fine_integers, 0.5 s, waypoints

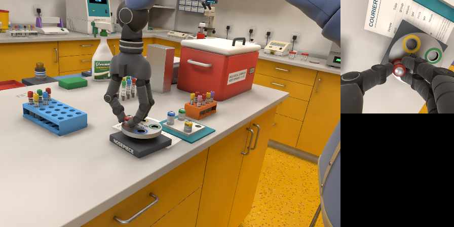R 671 28 79, -1 0 -100, -100 -10 1, 12, tips 0 -18 176, 15 17 178, -15 17 177. Base. Camera 298 658 380, 34 -87 -36, -91 -40 10
67065,2773,7895,23261,-21050,-87,1200,0,-1754,17598,1517,1716,17769,-1517,1677,17743,0,0,0

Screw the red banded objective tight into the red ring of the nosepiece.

66882,2706,7993,11315,-29232,-89,43,0,-431,16970,1517,543,17312,-1517,618,17292,-6,0,2
